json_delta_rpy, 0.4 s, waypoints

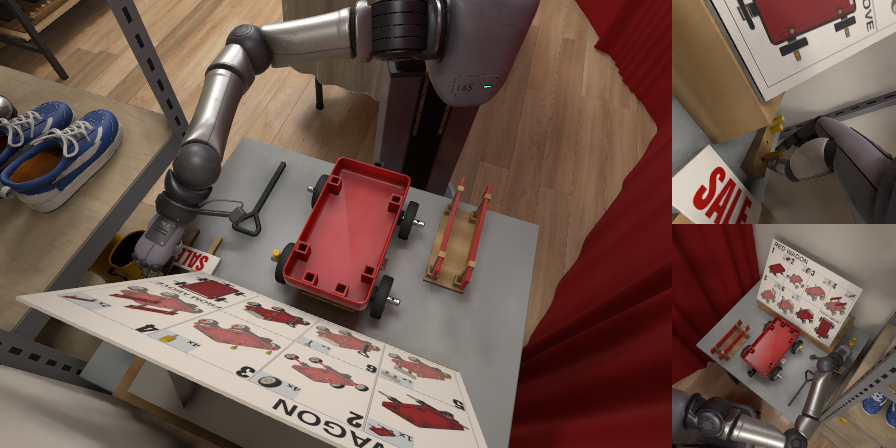R 450 -592 46, 14 -35 -93, 87 -40 28, 1, tips 13 30 105, 13 51 105, 5 37 53, -9 36 48. Base. Camera 732 -312 653, -51 3 -86, 6 100 0

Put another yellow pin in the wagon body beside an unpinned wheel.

{"arm": {"position": {"x": 10.9, "y": 59.3, "z": 109.7}, "grip": 0.00, "thumb": {"thumb_x": 1.1, "thumb_y": 10.8, "thumb_z": -3.8}, "index": {"index_x": 1.8, "index_y": -8.9, "index_z": -3.1}, "middle": {"middle_x": -0.1, "middle_y": -0.4, "middle_z": 0.5}, "ring": {"ring_x": 0.0, "ring_y": -0.3, "ring_z": 0.6}}, "base": {"forward": 0.1, "left": 0.1, "turn_left": 0.0}}
